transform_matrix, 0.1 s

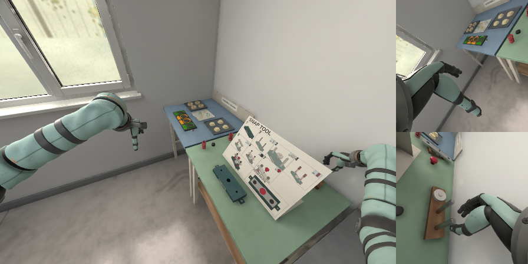R 419 -705 941, 0 0 -100, 97 -24 0, 30, tips 13 18 105, 18 61 106, 3 61 105. L 541 152 1114, 0 0 -100, -100 0 0, 81, tips 13 10 103, 18 -89 104, 3 -90 105. Base. Camera 113 -15 1455, 78 -13 -61, -15 -99 1
right matrix: 0.239 0.971 -0.001 0.419 0.971 -0.239 -0.003 -0.705 -0.003 0.000 -1.000 0.941; gripper: 0.030; thumb: 0.013 0.018 0.105; index: 0.018 0.061 0.106; middle: 0.003 0.061 0.105
left matrix: 0.000 -1.000 -0.002 0.541 -1.000 0.000 0.001 0.152 -0.001 0.002 -1.000 1.114; gripper: 0.081; thumb: 0.013 0.010 0.103; index: 0.018 -0.089 0.104; middle: 0.003 -0.090 0.105
base: 0.000 0.000 0.000

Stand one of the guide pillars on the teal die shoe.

right matrix: 0.237 0.971 -0.001 0.419 0.971 -0.237 -0.003 -0.705 -0.003 -0.001 -1.000 0.938; thumb: 0.013 0.019 0.105; middle: 0.004 0.060 0.105
left matrix: 0.000 -1.000 -0.001 0.540 -1.000 0.000 0.000 0.152 0.000 0.001 -1.000 1.114
